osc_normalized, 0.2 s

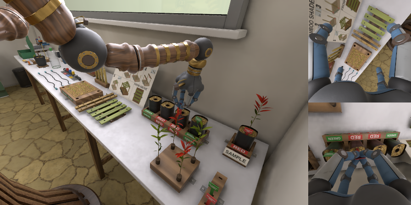R 716 -336 170, -1 17 -99, 72 68 11, 3, tips 0 -12 178, 12 -1 178, 0 11 178, -13 0 178. L 519 203 367, 32 -3 -95, -31 -95 -8, 195, tips 0 110 179, 110 0 179, 0 -110 179, -110 0 179. Base. Camera 157 -636 561, 64 56 -53, 67 -74 2

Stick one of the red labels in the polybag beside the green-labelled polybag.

[-0.003, 0.002, -0.030, 0.001, -0.004, -0.011, 1.00, 0.000, 0.000, 0.000, 0.000, 0.000, 0.000, 0.000, 0.000, 0.000, 0.000, 0.000, 0.000, 0.000, 0.000, 0.000, 0.000, 0.000, 0.000, -1.00, 0.000, 0.000, 0.000, 0.000, 0.000, 0.000, 0.000, 0.000, 0.000, 0.000, 0.000, 0.000, 0.000, 0.000, 0.000]
